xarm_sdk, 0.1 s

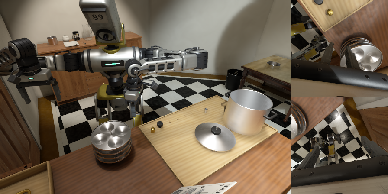R 340 -280 258, 0 0 -100, 0 -100 0, 110. L 360 90 162, 4 -2 -100, 92 -38 4, 32. Base. Camera 968 60 638, -83 11 -55, 14 99 -2
right.set_servo_cartesian([340.0, -280.3, 257.8, -179.9, 0.0, 0.0])
right.set_gripper_position(850)
left.set_servo_cartesian([359.8, 90.3, 162.1, 177.5, 0.1, 67.5])
left.set_gripper_position(245)
base.move(0.0, 0.0, 0.0)

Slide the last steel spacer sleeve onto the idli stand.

right.set_servo_cartesian([339.9, -280.2, 258.3, -180.0, 0.0, 0.0])
left.set_servo_cartesian([344.6, 150.3, 155.7, 177.9, -0.1, 66.6])
base.move(-0.1, 0.0, 0.0)
